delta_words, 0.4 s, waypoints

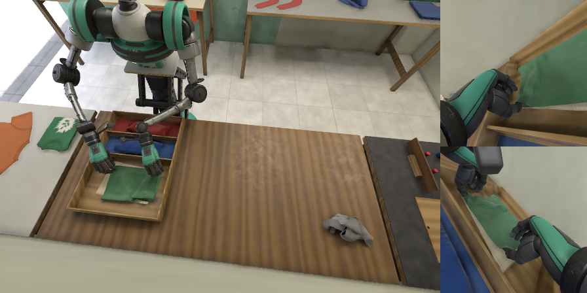R -531 915 381, 20 94 -28, 40 -34 -85, 28, tips 15 25 124, 21 68 125, 4 69 125, -13 69 121, -27 71 109. L -320 917 358, 17 94 -30, -24 34 91, 29, tips 15 -25 124, 21 -68 125, 4 -68 125, -12 -68 122, -28 -71 109. Base. Camera 962, 1 88 48, 100 -1 0

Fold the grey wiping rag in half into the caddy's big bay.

R right 10 up 79 near 2 cw 9 tipright 1 close 1t500500500i500500500m500500500r500500500l500499500 L right 34 up 86 near 7 tipnear 1 cw 18 tipleft 5 close 1t500500500i500500500m500499500r500500500l501500499 B500500500
